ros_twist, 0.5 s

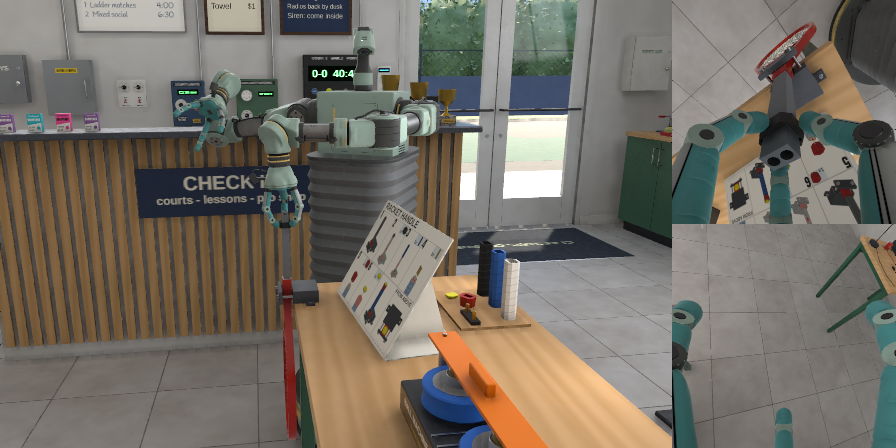R 392 -410 440, 81 7 -59, 3 -100 -8, 142, tips 0 -82 147, 71 41 147, -71 41 147. L 545 -25 223, 1 7 -100, -90 -43 -4, 34, tips 0 23 145, 19 -13 148, -22 -18 147. Base. Camera 1853 718 598, -88 -40 -25, -41 91 -1

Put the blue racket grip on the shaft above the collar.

right_twist: {linear: {x: -0.001, y: 0.000, z: 0.000}, angular: {x: 0.00, y: 0.00, z: 0.00}}
right_gripper: {position: 0.142}
right_thumb: {thumb_x: 0.000, thumb_y: 0.000, thumb_z: 0.000}
right_index: {index_x: 0.000, index_y: 0.000, index_z: 0.000}
right_middle: {middle_x: 0.000, middle_y: 0.000, middle_z: 0.000}
left_twist: {linear: {x: -0.001, y: -0.002, z: -0.037}, angular: {x: 0.28, y: -0.54, z: 0.01}}
left_gripper: {position: 0.019}
left_thumb: {thumb_x: 0.000, thumb_y: 0.000, thumb_z: 0.000}
left_index: {index_x: 0.000, index_y: 0.000, index_z: 0.000}
left_middle: {middle_x: 0.000, middle_y: 0.000, middle_z: 0.000}
cmd_vel: {linear: {x: 0.000, y: 0.000}, angular: {z: 0.000}}
